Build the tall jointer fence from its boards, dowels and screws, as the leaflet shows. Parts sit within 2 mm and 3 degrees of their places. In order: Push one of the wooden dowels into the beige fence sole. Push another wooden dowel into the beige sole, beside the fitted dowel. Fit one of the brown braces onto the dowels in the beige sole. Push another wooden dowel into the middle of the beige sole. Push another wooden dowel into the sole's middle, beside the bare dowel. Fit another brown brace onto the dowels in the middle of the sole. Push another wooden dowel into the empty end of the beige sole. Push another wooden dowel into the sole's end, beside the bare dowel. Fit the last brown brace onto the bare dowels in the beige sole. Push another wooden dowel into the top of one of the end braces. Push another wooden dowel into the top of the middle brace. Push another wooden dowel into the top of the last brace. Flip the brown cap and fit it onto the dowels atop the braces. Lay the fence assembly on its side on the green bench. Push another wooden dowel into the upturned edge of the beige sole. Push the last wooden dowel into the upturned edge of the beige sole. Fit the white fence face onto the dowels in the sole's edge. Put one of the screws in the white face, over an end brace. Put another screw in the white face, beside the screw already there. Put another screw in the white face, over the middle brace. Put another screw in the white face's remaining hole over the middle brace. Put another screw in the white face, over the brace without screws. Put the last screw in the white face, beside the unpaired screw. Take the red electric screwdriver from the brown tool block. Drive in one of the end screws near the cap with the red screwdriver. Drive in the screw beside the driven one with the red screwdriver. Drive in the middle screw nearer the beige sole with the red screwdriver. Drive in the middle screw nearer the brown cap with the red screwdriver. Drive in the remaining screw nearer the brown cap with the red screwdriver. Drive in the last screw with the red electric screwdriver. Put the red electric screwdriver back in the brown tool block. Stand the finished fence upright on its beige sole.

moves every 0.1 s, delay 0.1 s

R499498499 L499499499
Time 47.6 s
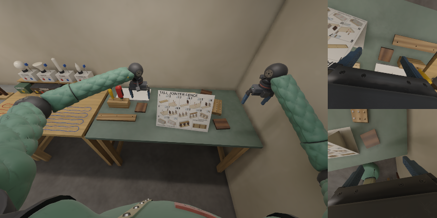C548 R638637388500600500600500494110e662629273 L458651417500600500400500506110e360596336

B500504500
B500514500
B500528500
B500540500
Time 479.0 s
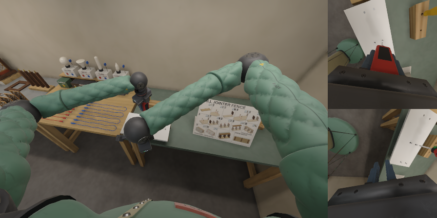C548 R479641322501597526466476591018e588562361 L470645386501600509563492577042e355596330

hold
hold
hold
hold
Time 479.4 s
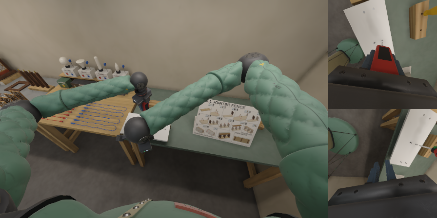C548 R479642322501597526466476591018e588562361 L470645386501600509563492577042e354596330

hold
hold
L501497498
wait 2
L501498499
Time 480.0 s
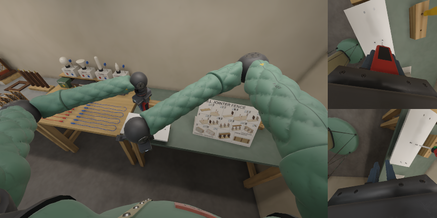C548 R479642322501597526466476591018e588562361 L469645386501600509563492577042e354596330

L501499499
L501503499
L502507500
L502508500
L501507500501500500500
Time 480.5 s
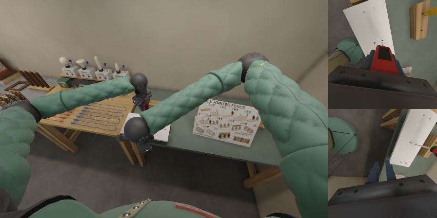C548 R479642322501597526466476591018e588562361 L470647386501600509563492577042e354597330

L501507499
L501508499e503502501
hold
L501507500
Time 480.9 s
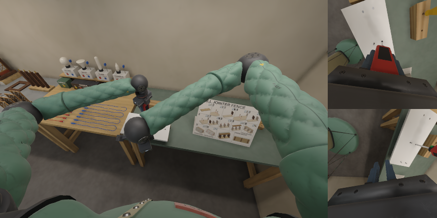C548 R479642323501597526466476591018e588562362 L470649387501600510563492577042e355598330

L501507500
L501508500
hold
hold
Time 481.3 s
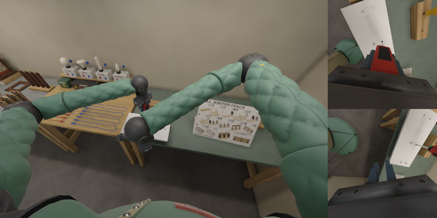C548 R479642323501597526466476591018e588562362 L470650388501600509563492578042e355598331

L501508499
hold
L501508500
hold
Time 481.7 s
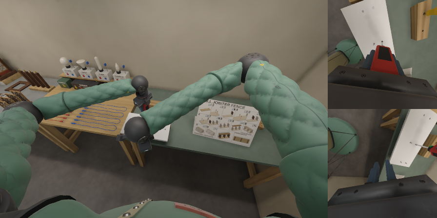C548 R479642323501597526466476591018e588562362 L470650388501600509562492578042e355598331

hold
L501507499
hold
hold
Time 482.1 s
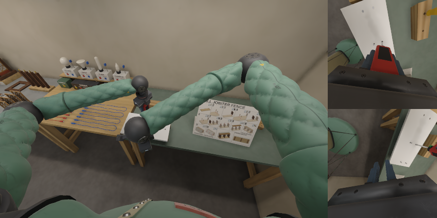C548 R479642323501597526466476591018e588562362 L470650388501600509562493578042e355598331

hold
hold
L501507500
L501509500
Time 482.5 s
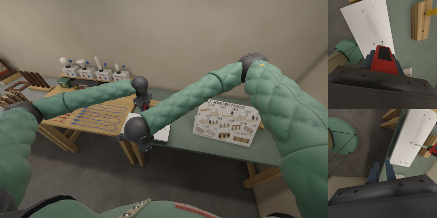C548 R479642323501597526466476591018e588562362 L470651388501600509562492578042e355598331

hold
L501509500
L501509500
L501509500
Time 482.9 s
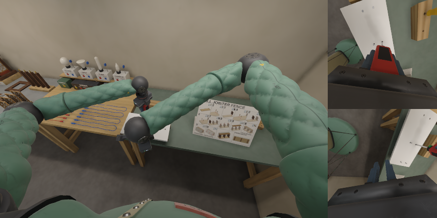C548 R479642323501597526466476591018e588562362 L470651388501600509562492578042e355599331

hold
L501509500
L501509499
L501509499501501500500
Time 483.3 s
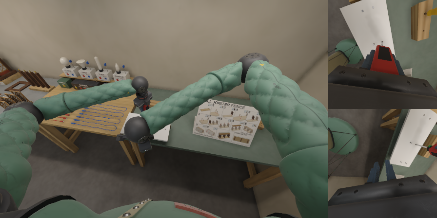C548 R479642323501597526466476591018e588562362 L470651388501600509562493578042e355599331

hold
L501509500
hold
L501509500
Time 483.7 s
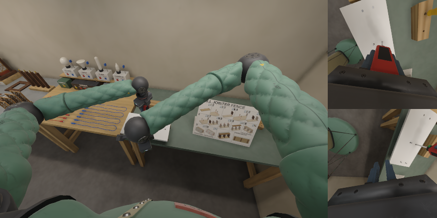C548 R479642323501597526466476591018e588562362 L470652388501600509562493578042e355599331

hold
L501509499
hold
hold
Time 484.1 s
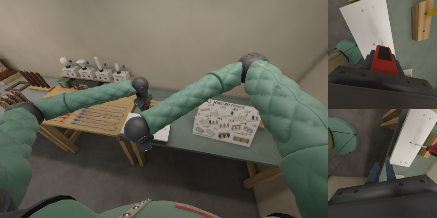C548 R479642323501597526466476591018e588562362 L470652388501600509562493578042e355599331

L501509500
hold
hold
L501509499
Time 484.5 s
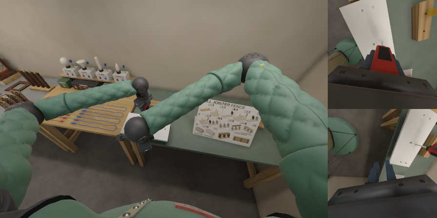C548 R479642323501597526466476591018e588562362 L470653388501600509562493578042e355599331

hold
hold
L500509500
hold
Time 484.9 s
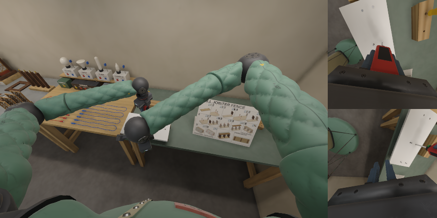C548 R479642323501597526466476591018e588562362 L470653388501600509562493578042e355599331

hold
hold
hold
L501508499
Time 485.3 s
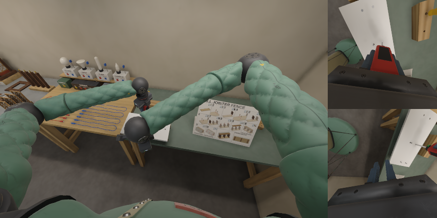C548 R479642323501597526466476591018e588562362 L470653388501600509562493578042e355599331

hold
hold
hold
hold
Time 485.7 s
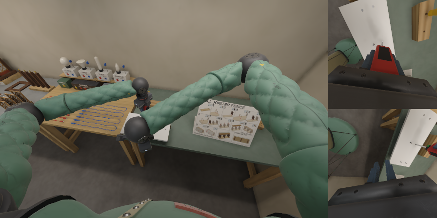C548 R479642323501597526466476591018e588562362 L470653388501600509562493578042e355599331

hold
hold
hold
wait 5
L501500499
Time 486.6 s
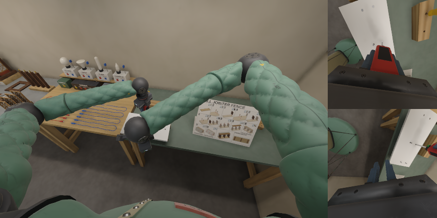C548 R479642323501597526466476591018e588562362 L470653388501600509562493578042e355599331

L500491498
L500479495
L499470490
L498476479
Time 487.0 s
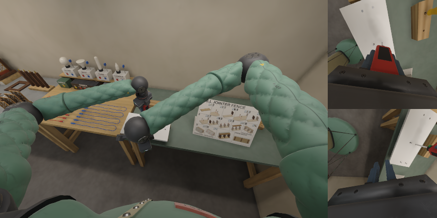C548 R479642323501597525466476591018e588562361 L469650387501600509563492577042e354598329

L497490471
L497500474
L497503482e495501495
L500503491e499500499
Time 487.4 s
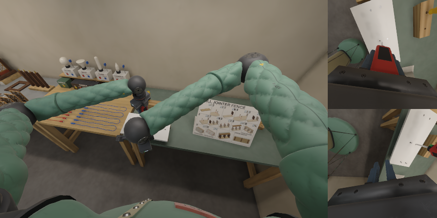C548 R479642322501597526466476591018e588562361 L468645378501600510563492577042e351597327

hold
hold
hold
hold
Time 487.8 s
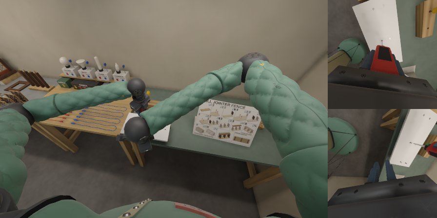C548 R479642323501597526466476591018e588562361 L468646376501600509563492577042e350596326

hold
hold
hold
L501498499
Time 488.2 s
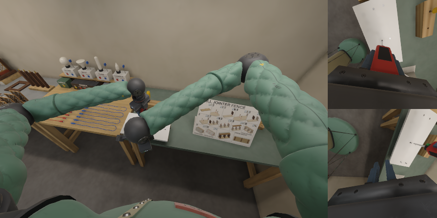C548 R479642322501597526466476591018e588562361 L468646376501600509563492577042e350596326

hold
hold
L501503499
L501507499
L501509499
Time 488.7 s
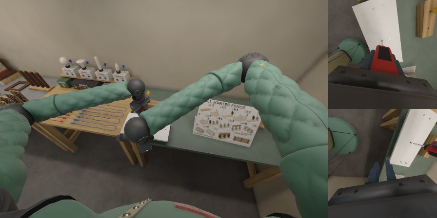C548 R479642322501597526466476591018e588562361 L468648376501600509563492577042e350597326

L501507499500500500500
L501507500
L501508500
hold
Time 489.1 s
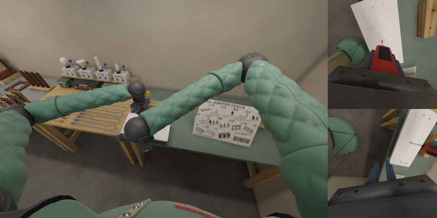C548 R479642323501597526466476591018e588562361 L468650376502600509563492577042e350598326

L501508500
L501507500
hold
hold
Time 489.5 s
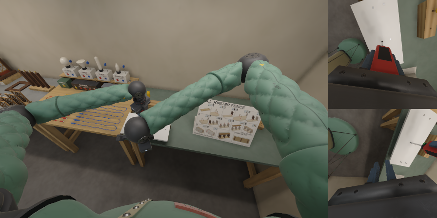C548 R479642323501597526466476591018e588562362 L468651377501600509563492578042e350599326

L501507499
L501507499
L501507499
L501507500
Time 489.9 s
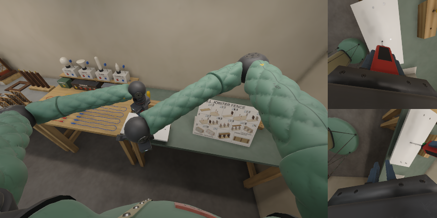C548 R479642323501597526466476591018e588562362 L468651377501600509562492578042e350599326

L501507500
hold
hold
hold
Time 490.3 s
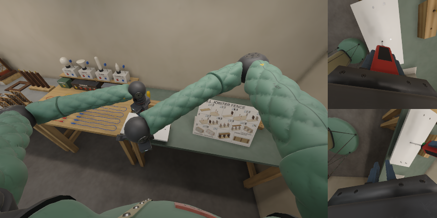C548 R479642323501597526466476591018e588562362 L468651377501600509562492578042e350599326

hold
hold
hold
L501507499
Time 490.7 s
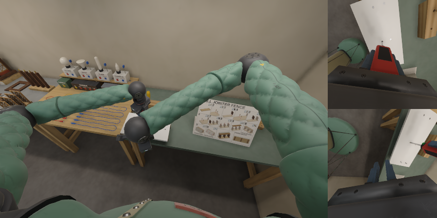C548 R479642323501597526466476591018e588562362 L468652377501600509562493578042e350599326

L501509500
L501509500
L501509500
L501509500
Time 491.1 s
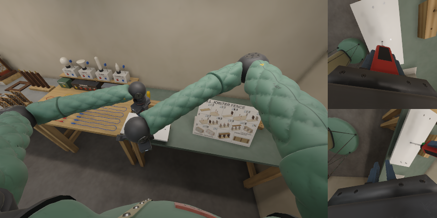C548 R479642323501597526466476591018e588562362 L468652377501600509562492578042e350599326

L501509500
L501509500
hold
L501509499
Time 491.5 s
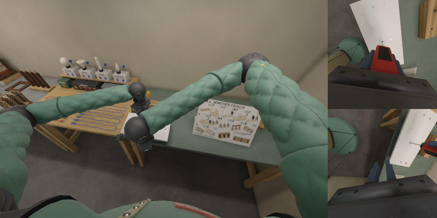C548 R479642323501597526466476591018e588562362 L468652377501600508562493578042e351599326

L501509499
L501509500
L501509500
hold
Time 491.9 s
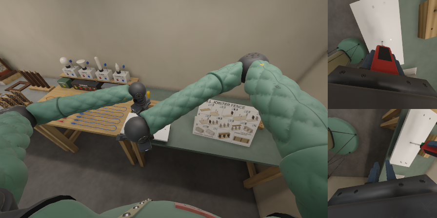C548 R479642323501597526466476591018e588562362 L468653377501600508562493578042e351600326

L501509499
hold
L501509500
L501509500
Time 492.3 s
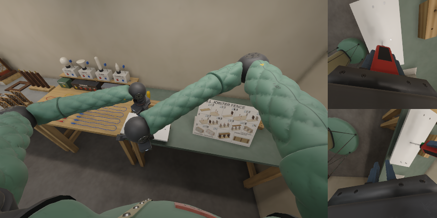C548 R479642323501597526466476591018e588562362 L468653377501600509562492578042e351600326

hold
L501509499
hold
L501509500
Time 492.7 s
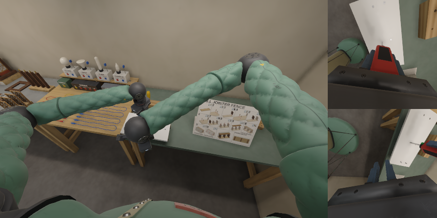C548 R479642323501597526466476591018e588562362 L468653377501600509562492578042e351600326

L501509500
hold
L501509499
hold
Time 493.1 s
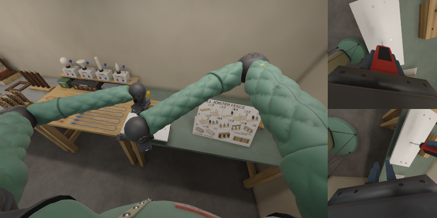C548 R479642323501597526466476591018e588562362 L468654377501600508562493578042e351600326

L501509500
L501509500
hold
hold
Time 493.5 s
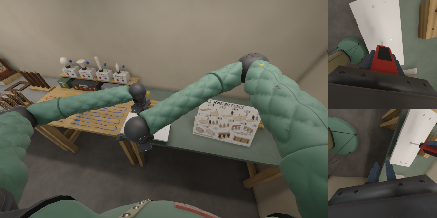C548 R479642323501597526466476591018e588562362 L468654378501600508562493578042e351600326

hold
hold
hold
hold
L501498498
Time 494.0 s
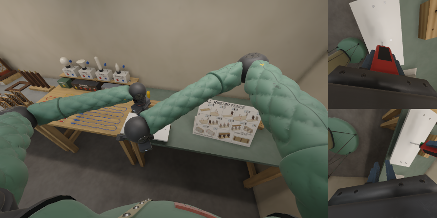C548 R479642323501597526466476591018e588562362 L468654378501600508561493579042e351600326

L502487497501503500500
L511475495501506501500
L525471491501510501500e517491520
L546478487500519502500e534497532
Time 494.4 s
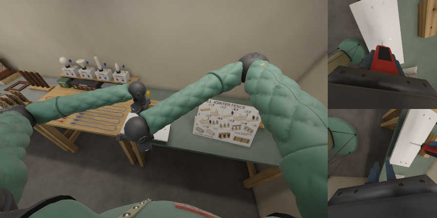C548 R479642323502597526466476591018e588562361 L469650376501600509565492576042e351599326

L560490486500525502500e546504537
L562497487500526502500e549507535
L554498489501523502500e544505528
L538501492500516501500e533504519
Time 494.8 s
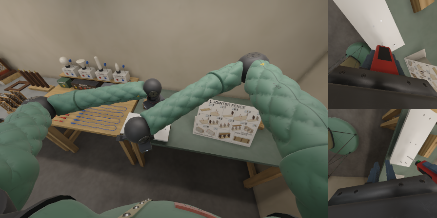C548 R479641322501597526466476591018e588562361 L491644371501600509585494552042e368599340

L524502494500511501500
L511501496
hold
hold
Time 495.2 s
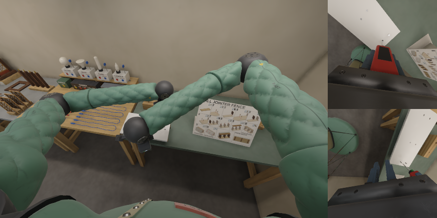C548 R478641322502597526466476591018e586562361 L502646369501600509593496536042e377600346

hold
hold
hold
L501499500
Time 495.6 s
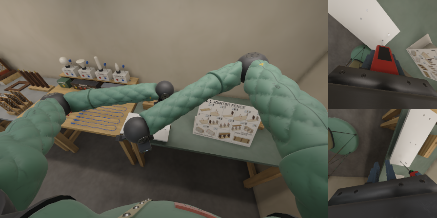C548 R479641322501597526466476591018e587562361 L502646369501600509593496536042e378600346

L501499500
hold
hold
hold
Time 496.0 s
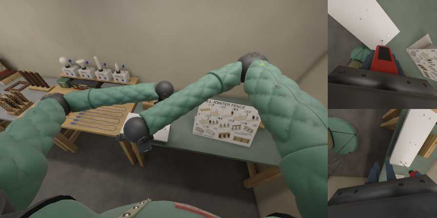C548 R478641322501597526466476591018e587562361 L502646369501600509593496536042e378600346

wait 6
L501497498
hold
hold
hold
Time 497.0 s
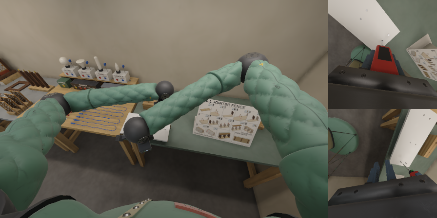C548 R478641322501597526466476591018e587562361 L502646369501600509593496536042e378600346

L501503498
L501507498500501499500
L501509499
L501507500
L501507499
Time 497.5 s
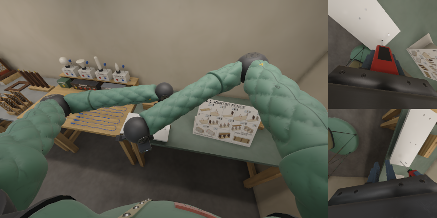C548 R478641322501597526466476591018e587562361 L502649369502600509593495535042e377601345

L501507499
L501508499
hold
L501507500
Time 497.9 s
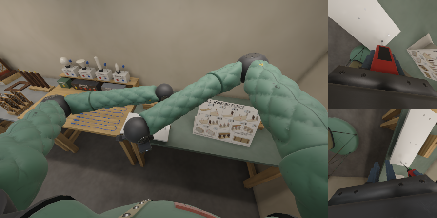C548 R478642323501597526466476591018e587562362 L502650370502600509593495535042e377602345

hold
hold
L501508499
hold
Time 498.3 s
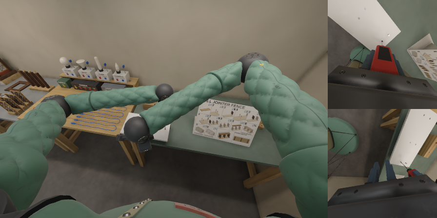C548 R478642323501597526466476591018e587562362 L502650370502600508593495536042e378602346

L501508499501500500500
L501508499
hold
hold
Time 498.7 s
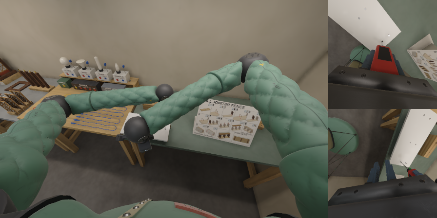C548 R478642323501597526466476591018e587562362 L502651370502600509593495536042e378602346

hold
hold
hold
L501506499
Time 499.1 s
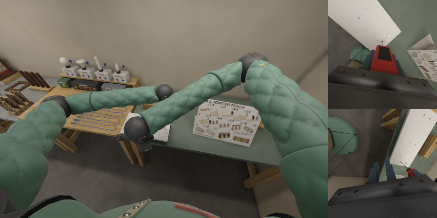C548 R478642323501597526466476591018e587562362 L502651370502600509593495536042e378603346

hold
hold
L501507499
L501509500
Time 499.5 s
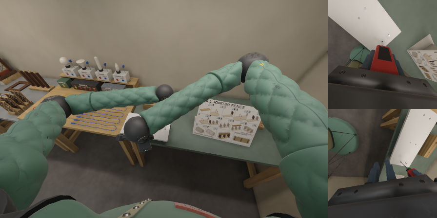C548 R478642323501597526466476591018e587562362 L502651370502600509593495536042e378603345

hold
L501509500
hold
L501509500
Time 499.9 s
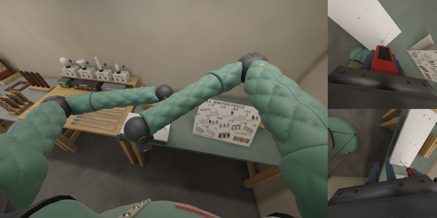C548 R478642323501597526466476591018e587562362 L502652371502600509593495536042e378603346

hold
L501509499
L501509499
hold
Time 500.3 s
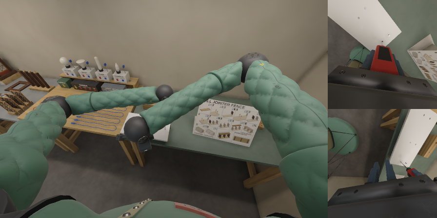C548 R478642323501597526466476591018e587562362 L502652371502600508593495537042e378603345

hold
L501509500
hold
L501509499
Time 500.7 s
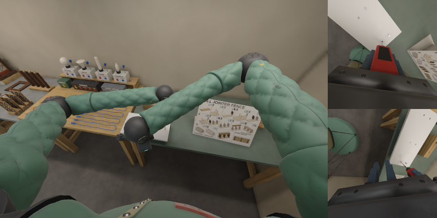C548 R478642323501597526466476591018e587562362 L502653371502600508593495537042e378603345

hold
hold
L501509500
hold
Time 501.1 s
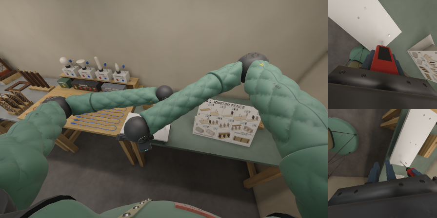C548 R478642323501597526466476591018e587562362 L502653371502600509593495537042e378603345

hold
L501509499
hold
hold
